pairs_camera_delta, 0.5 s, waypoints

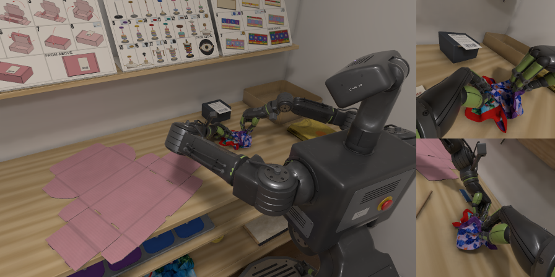R 173 -37 1199, -22 75 62, -89 -41 18, 0, tips 16 39 126, 24 52 126, 8 52 128, -10 43 56, -22 42 51. L 105 -10 1235, 81 47 36, 3 57 -82, 0, tips 16 -42 123, 24 -52 126, 6 -49 123, -9 -38 58, -20 -38 55. Base. Camera 1466, 2 -82 -57

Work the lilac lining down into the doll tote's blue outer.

R: position x=-1 y=-5 z=-4 rotation rx=+0.0 ry=-1.9 rz=-1.2 thumb thumb_x=+2 thumb_y=+32 thumb_z=-14 index index_x=-4 index_y=-14 index_z=-6 middle middle_x=-3 middle_y=-17 middle_z=-10 ring ring_x=+0 ring_y=+0 ring_z=+0 little little_x=+0 little_y=+0 little_z=+0 | L: position x=+0 y=+0 z=+0 grip=+1 thumb thumb_x=+5 thumb_y=-39 thumb_z=-24 index index_x=-7 index_y=+22 index_z=-12 middle middle_x=-1 middle_y=+16 middle_z=-10 ring ring_x=+0 ring_y=+0 ring_z=+0 little little_x=+1 little_y=+1 little_z=+0
